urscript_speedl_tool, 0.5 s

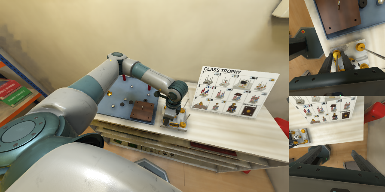R 548 246 166, 0 100 0, 88 0 -47, 128. L 133 545 277, 0 100 0, 36 0 93, 36. Head 28 49. Camera 601, 0 75 66, 100 0 0

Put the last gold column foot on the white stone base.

speedl(in_tool([0.000, 0.000, 0.000, 0.00, 0.00, 0.00]), a=5) # right
rq_move(0) # right
speedl(in_tool([0.000, 0.000, 0.006, 0.00, 0.00, 0.00]), a=5) # left
rq_move(202) # left
set_head([0.00, 0.00])
